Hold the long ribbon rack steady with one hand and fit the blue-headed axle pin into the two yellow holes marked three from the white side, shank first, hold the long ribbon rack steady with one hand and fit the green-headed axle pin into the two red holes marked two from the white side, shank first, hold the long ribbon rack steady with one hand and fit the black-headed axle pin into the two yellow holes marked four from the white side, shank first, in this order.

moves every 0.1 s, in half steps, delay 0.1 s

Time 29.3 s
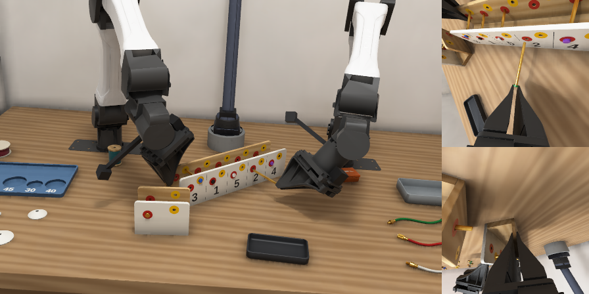C525 R479626466542584535438498579006 L536623466441581498568551553008

hold
L496498506
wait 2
L499500513504504500500
L498502518506506500500
L495500510503506501500
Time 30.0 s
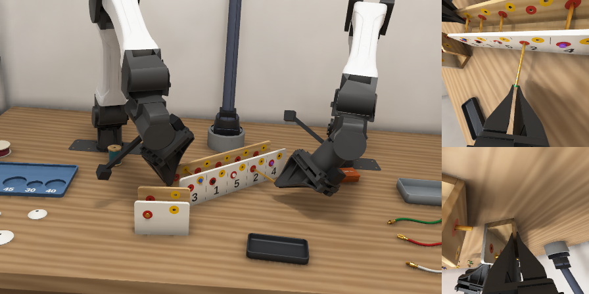C525 R479626466542584535438498579006 L536623468441581501569550553008

L493496503501504502500
L489492506502502506500
L488488509505502507500
L491490510
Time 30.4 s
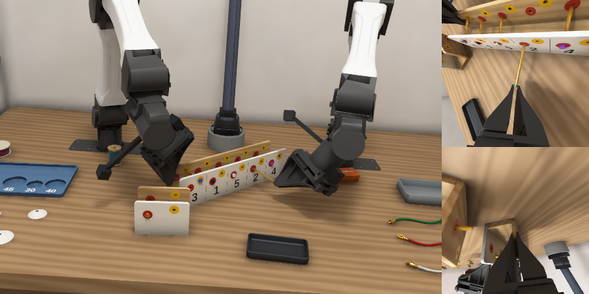C525 R479626466542584535438498579006 L535623468441581501569550552008

L493494511505504502500
L493496511
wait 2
L492496514501500502500
L489496517496498501500
